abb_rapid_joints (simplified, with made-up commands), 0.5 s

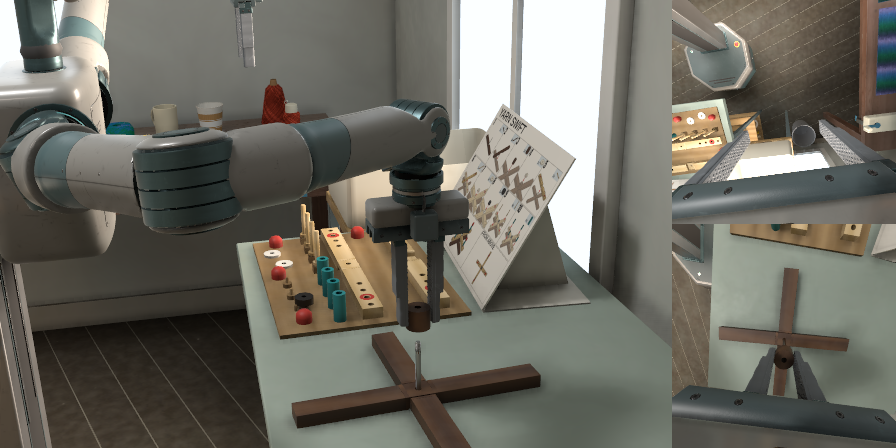R joints 114 66 -112 104 -81 87 -54, 556 -444 140, 0 -1 -100, 100 1 0, 32. L joints 2 118 13 103 121 -97 18, 425 541 345, 0 0 -100, 0 100 0, 128. Torso joints 625. Base. Camera 267 -1494 673, 16 93 -34, 98 -18 -4
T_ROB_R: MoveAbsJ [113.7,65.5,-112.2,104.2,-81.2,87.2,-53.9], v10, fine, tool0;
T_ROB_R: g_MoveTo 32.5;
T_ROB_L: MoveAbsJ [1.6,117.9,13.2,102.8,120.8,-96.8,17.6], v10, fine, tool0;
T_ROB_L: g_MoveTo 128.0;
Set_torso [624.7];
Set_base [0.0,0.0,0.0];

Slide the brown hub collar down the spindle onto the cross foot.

T_ROB_R: MoveAbsJ [111.5,65.5,-112.7,104.8,-82.6,84.8,-53.3], v50, fine, tool0;
T_ROB_R: g_MoveTo 21.6;
Set_base [0.0,-0.2,0.0];
